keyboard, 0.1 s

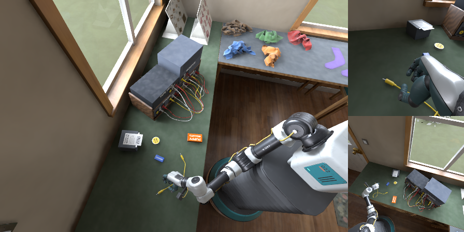R -7 999 89, -39 87 -31, -63 0 78, 12, tips 18 28 107, 17 66 108, 7 44 74, -10 40 66, -21 40 59. Base. Camera 1054, 3 88 48, 100 -3 0

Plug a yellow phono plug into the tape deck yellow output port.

> a10 f6 s7
